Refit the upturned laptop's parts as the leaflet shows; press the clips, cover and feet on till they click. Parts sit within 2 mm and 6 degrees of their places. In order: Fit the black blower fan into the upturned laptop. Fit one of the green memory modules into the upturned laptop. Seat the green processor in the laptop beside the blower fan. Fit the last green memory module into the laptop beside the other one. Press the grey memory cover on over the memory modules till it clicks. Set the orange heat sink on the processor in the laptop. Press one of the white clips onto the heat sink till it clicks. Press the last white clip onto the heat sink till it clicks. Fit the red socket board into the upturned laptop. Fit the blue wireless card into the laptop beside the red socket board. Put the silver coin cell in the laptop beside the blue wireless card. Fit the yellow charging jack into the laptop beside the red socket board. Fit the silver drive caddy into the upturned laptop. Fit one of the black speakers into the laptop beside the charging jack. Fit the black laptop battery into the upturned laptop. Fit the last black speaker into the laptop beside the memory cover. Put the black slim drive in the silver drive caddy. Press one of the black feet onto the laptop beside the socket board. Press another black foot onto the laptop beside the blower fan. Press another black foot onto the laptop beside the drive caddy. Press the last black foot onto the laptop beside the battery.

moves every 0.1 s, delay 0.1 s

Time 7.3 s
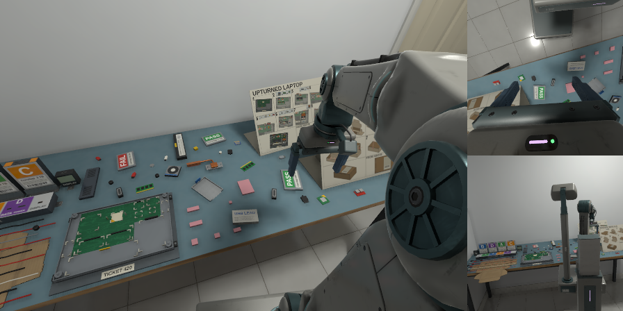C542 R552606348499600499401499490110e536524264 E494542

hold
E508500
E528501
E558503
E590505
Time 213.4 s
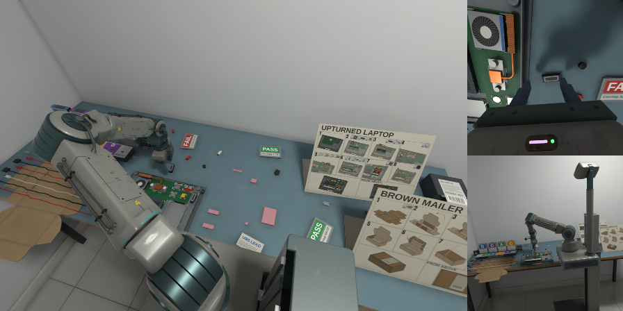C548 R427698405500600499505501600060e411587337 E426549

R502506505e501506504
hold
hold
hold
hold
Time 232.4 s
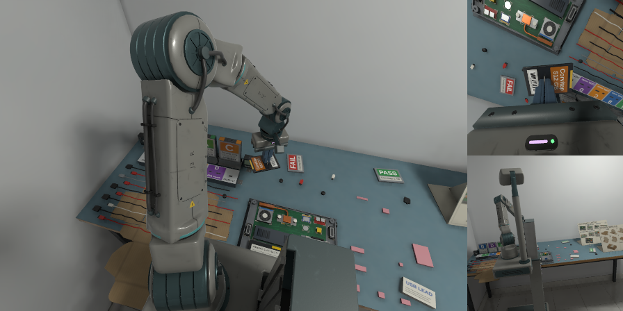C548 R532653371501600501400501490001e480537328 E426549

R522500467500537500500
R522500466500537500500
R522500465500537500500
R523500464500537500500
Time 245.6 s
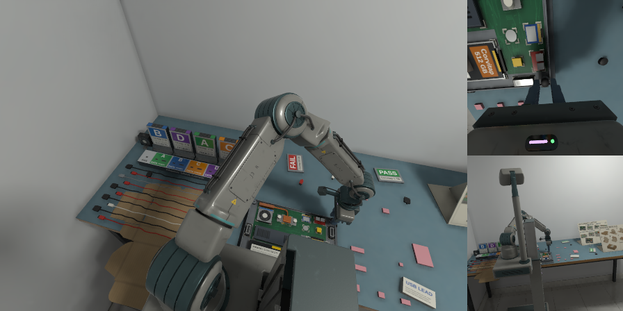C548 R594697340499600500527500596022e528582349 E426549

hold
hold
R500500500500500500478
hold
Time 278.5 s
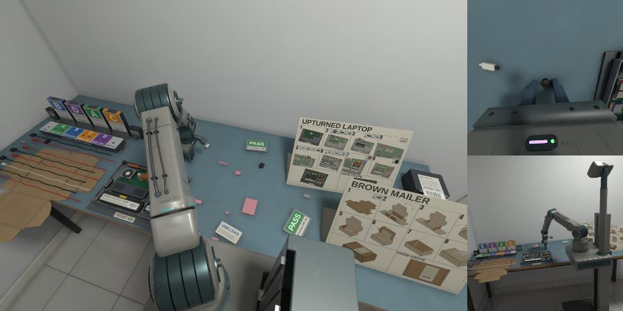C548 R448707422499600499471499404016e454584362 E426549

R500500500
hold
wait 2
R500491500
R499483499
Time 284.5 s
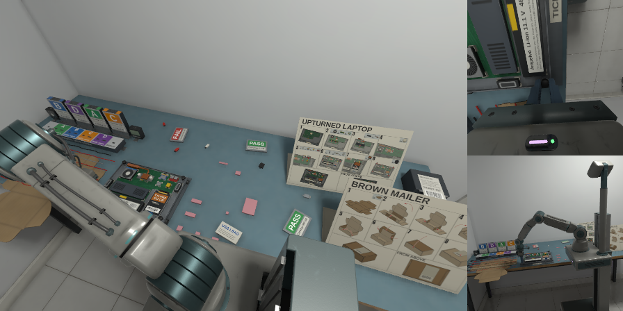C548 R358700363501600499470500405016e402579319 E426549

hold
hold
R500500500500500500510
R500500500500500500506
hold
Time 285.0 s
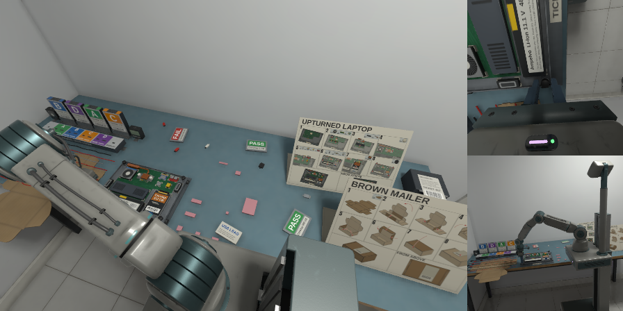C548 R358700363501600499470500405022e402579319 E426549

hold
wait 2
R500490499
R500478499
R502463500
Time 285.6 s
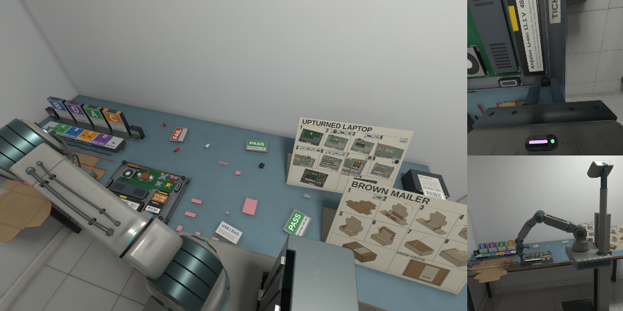C548 R358695363501600499470500405022e404576318 E426549

R504451500
R506442501
R509440500
R514440500
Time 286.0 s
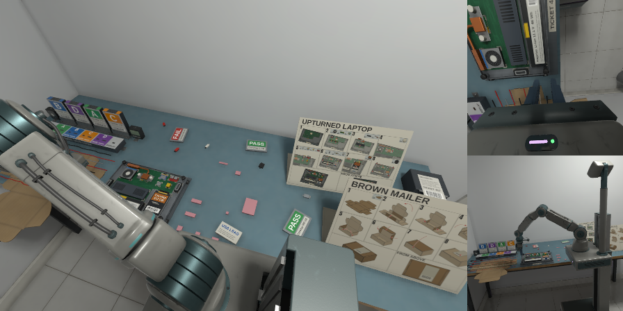C548 R360672363500600500470500405022e411561314 E426549

R518441501
R523443501
R527445501499500499540
R533448501499500499540
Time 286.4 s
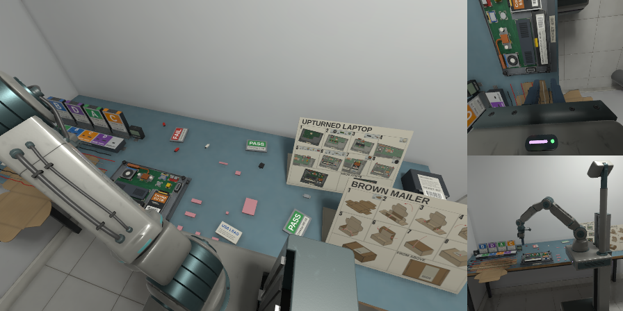C548 R370647363501600499470499405033e424546308 E426549

R538453502500500500540
R546462502500500500518
R553471502
R557483502
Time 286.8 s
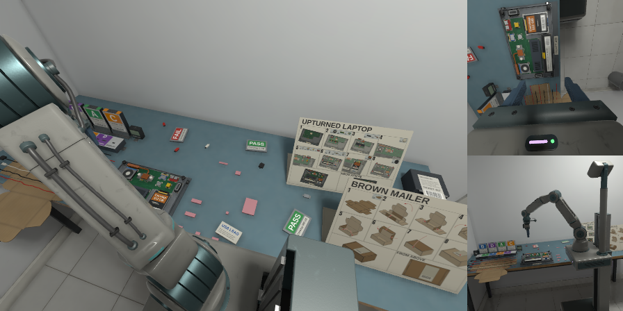C548 R389630364500600499470499405080e440534303 E426549

R560494503
R561499503
R561500502
R556500501
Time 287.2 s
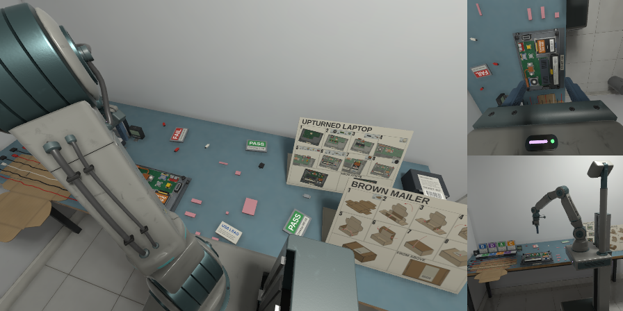C548 R416628365500600499470499405080e455528298 E426549

R548500502
R534500502
R522500501
R510500500
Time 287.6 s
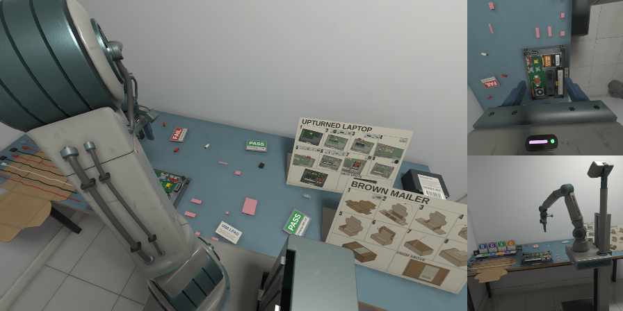C548 R431628366500600499470499405080e462526296 E426549

R503500500
hold
hold
hold
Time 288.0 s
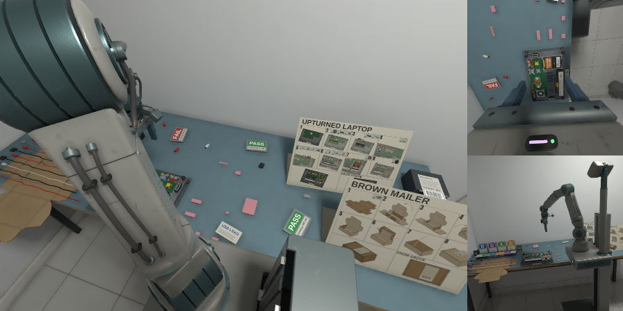C548 R432628366500600499470499405080e462526296 E426549

hold
hold
hold
hold
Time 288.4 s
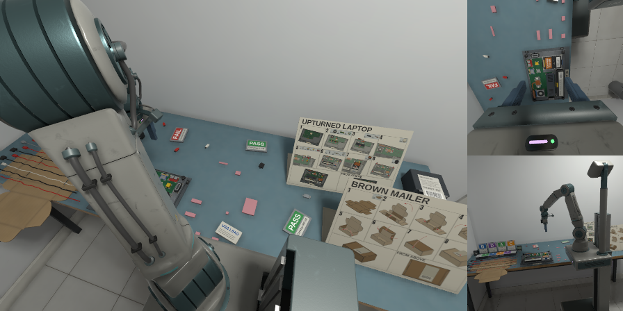C548 R432628366500600499470499405080e462526296 E426549

done
